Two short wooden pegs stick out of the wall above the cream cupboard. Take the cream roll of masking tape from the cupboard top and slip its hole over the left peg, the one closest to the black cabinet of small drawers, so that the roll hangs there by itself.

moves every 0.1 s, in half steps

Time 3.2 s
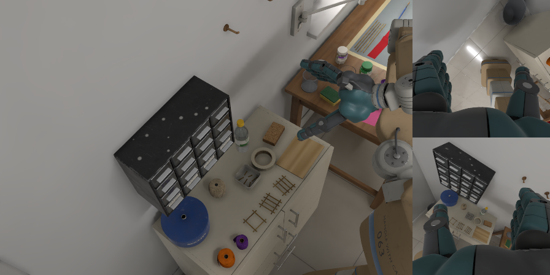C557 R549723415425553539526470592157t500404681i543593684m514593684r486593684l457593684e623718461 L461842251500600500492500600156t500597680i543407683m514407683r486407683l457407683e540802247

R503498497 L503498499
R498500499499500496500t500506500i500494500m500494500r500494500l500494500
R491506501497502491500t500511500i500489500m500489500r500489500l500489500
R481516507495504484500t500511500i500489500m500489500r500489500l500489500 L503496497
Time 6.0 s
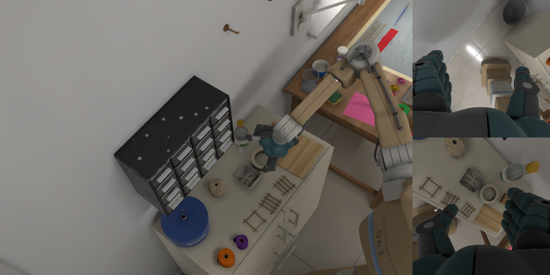C557 R521848451476594522508479597110t500431681i543567684m514567684r486567684l457567684e604753473 L461842251500600500492500600156t500597680i543407683m514407683r486407683l457407683e540802247

R517592545493494510500
R517590545492494512500
R517592547492494512500
R515590547493494515500
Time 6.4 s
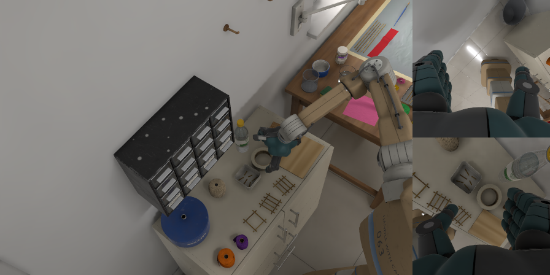C557 R523869461468593515505486599110t500431681i543567684m514567684r486567684l457567684e617772472 L461842251500600500492500600156t500597680i543407683m514407683r486407683l457407683e540802247

R512590548495494517500
R509584545495496515500
R505572537498496514500
R502554528498496512500
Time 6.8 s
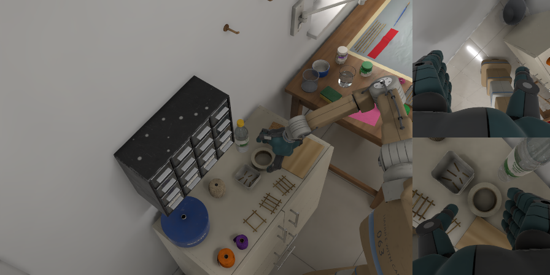C557 R525886470459590511502489599110t500431681i543567684m514567684r486567684l457567684e628790466 L461842251500600500492500600156t500597680i543407683m514407683r486407683l457407683e540802247

R502538521499498510500
R502520513
R503506503
hold
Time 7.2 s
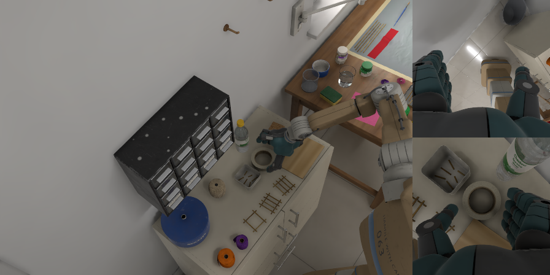C557 R525892473455589509502490600110t500431681i543567684m514567684r486567684l457567684e630796463 L461842251500600500492500600156t500597680i543407683m514407683r486407683l457407683e540802247

hold
R501494498502500501500
hold
R501496498
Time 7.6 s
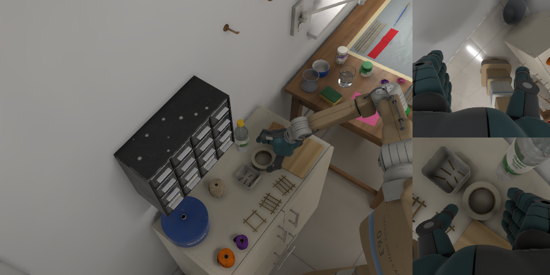C557 R525892473454588510502490599110t500431681i543567684m514567684r486567684l457567684e630796463 L461842251500600500492500600156t500597680i543407683m514407683r486407683l457407683e540802247

R498498499
R494498500
R491498501
R491498501
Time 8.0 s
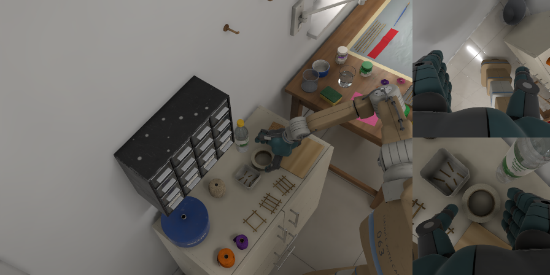C557 R523892474454588510502490599110t500431681i543567684m514567684r486567684l457567684e629797463 L461842251500600500492500600156t500597680i543407683m514407683r486407683l457407683e540802247

R494498500
R494496500
R492496500
R492498500
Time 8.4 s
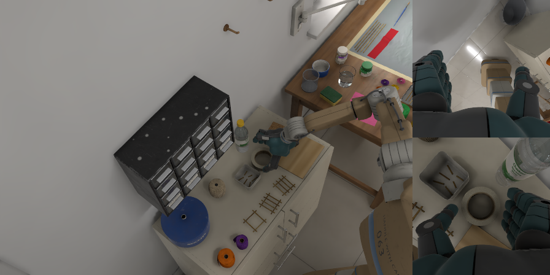C557 R520893474454588510502490599110t500431681i543567684m514567684r486567684l457567684e628799462 L461842251500600500492500600156t500597680i543407683m514407683r486407683l457407683e540802247

R491500501
R493498502
R494498500
R494500500
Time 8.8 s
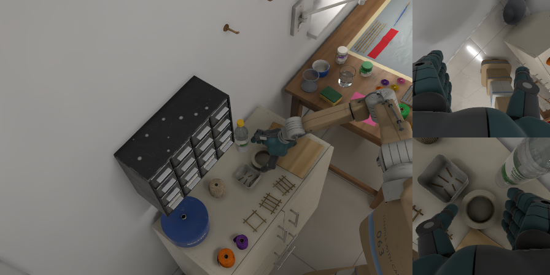C557 R519893475454588510502490599110t500431681i543567684m514567684r486567684l457567684e626801461 L461842251500600500492500600156t500597680i543407683m514407683r486407683l457407683e540802247

R496502499
R499504497
R499504497
R501506498
